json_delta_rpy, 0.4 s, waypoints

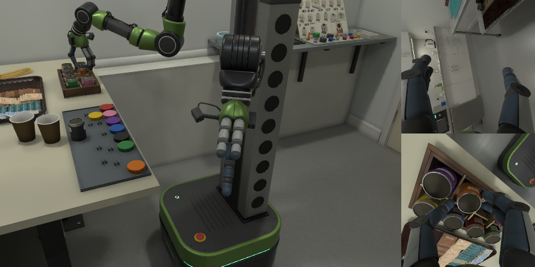R 456 -474 823, -1 3 -100, -65 76 3, 51, tips 0 -34 146, 12 33 146, -12 33 147. L 323 599 952, 48 75 -45, -25 -38 -89, 126, tips 0 75 145, 12 -74 147, -12 -74 147. Base. Camera 573 1020 1306, -36 -79 -50, -91 41 3

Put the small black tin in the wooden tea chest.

{"right": {"position": {"x": 1.0, "y": 1.9, "z": 33.5}, "thumb": {"thumb_x": 0.0, "thumb_y": -0.1, "thumb_z": 0.1}, "index": {"index_x": 0.0, "index_y": -0.5, "index_z": 0.0}, "middle": {"middle_x": 0.0, "middle_y": 0.4, "middle_z": 0.0}}, "left": {"position": {"x": 0.1, "y": 0.0, "z": -0.1}}, "base": {"forward": 0.0, "left": -0.2, "turn_left": 0.0}}
